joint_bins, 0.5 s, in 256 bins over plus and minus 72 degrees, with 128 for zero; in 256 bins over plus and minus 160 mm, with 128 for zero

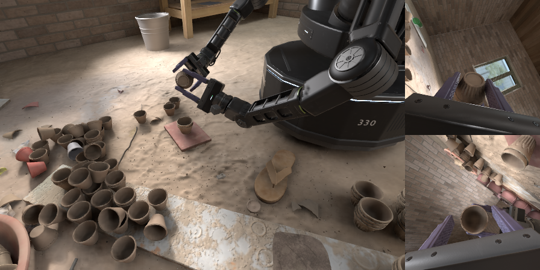R joints 23 102 31 55 48 54 -15, 600 139 219, 20 98 -1, -65 13 -75, 85. L joints 77 105 41 87 71 59 43, 593 193 238, 89 -32 33, -43 -34 84, 56. Torso joints 22. Camera 395 876 554, 15 -76 -63, -99 -16 -5

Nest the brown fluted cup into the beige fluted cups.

126 129 130 129 129 125 126 145 128 128 128 128 128 128 128 121 128
